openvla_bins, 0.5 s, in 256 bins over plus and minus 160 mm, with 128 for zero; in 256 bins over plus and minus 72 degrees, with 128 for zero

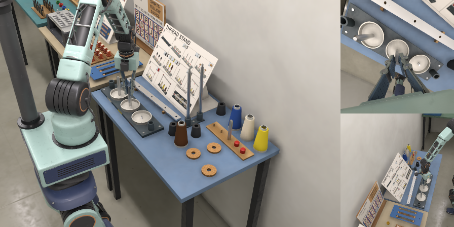R -185 -107 1829, 0 78 62, 98 11 -14, 13. Base. Camera 1151, 0 -79 -62

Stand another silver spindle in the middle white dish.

128 128 128 128 210 192 0 128 128 128
